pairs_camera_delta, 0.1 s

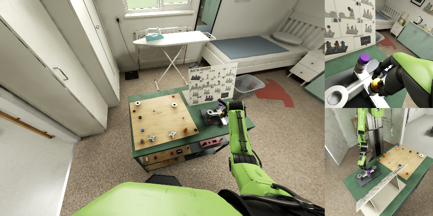R 446 38 781, -7 52 85, 82 -46 35, 2, tips -1 35 124, 29 59 125, 7 44 70, -10 42 61. Base. Camera 734, 0 -60 -80

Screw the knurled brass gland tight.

position x=+0 y=+0 z=+0 grip=-2 thumb thumb_x=+12 thumb_y=+8 thumb_z=-1 index index_x=-6 index_y=-9 index_z=-3 middle middle_x=+0 middle_y=+0 middle_z=-1 ring ring_x=+0 ring_y=+0 ring_z=+0 | base forward=+0 left=+0 turn_left=+0.0
